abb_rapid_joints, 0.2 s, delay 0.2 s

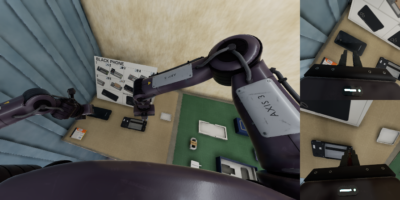R joints 102 -8 -126 87 -52 13 -2, 417 66 909, 0 0 -100, 14 -99 0, 10. L joints 95 96 -114 130 -55 -31 -51, 402 383 971, 44 12 -89, 26 -97 0, 17. Torso joints 808. Base. Head 5 54. Camera 128 11 1509, 58 5 -81, 9 -100 0
T_ROB_R: MoveAbsJ [101.7,-7.7,-126.4,87.4,-52.5,13.2,-2.0], vmax, fine, tool0;
T_ROB_R: g_MoveTo 10.5;
T_ROB_L: MoveAbsJ [95.2,96.4,-113.8,129.9,-54.7,-31.0,-51.1], vmax, fine, tool0;
T_ROB_L: g_MoveTo 17.4;
Set_torso [808.2];
Set_base [0.0,0.0,0.0];
Set_head [5.1,54.0];

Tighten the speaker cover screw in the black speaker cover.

T_ROB_R: MoveAbsJ [101.3,-7.7,-126.1,87.5,-52.8,12.3,-52.4], vmax, fine, tool0;
T_ROB_R: g_MoveTo 0.1;
T_ROB_L: MoveAbsJ [95.1,96.4,-113.9,129.8,-54.4,-31.1,-51.2], vmax, fine, tool0;
Set_torso [809.3];
Set_head [5.2,54.0];
